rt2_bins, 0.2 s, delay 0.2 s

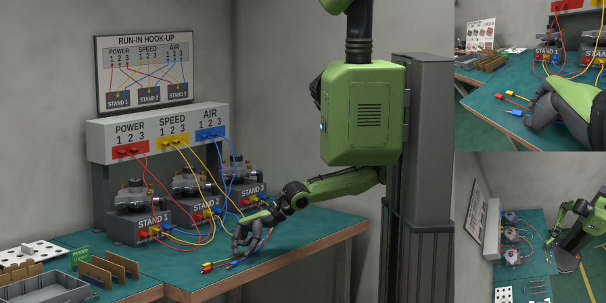R 311 -207 32, 36 48 -80, 79 -61 -2, 10, tips 16 29 124, 15 65 125, 7 43 74, -10 40 66. Base. Camera 498 1697 733, -8 -97 -21, -100 8 -1

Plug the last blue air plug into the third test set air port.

0 131 132 123 129 126 126 232 128 128 128 128 128 128 128 128 128 128 128 128 128 128 128
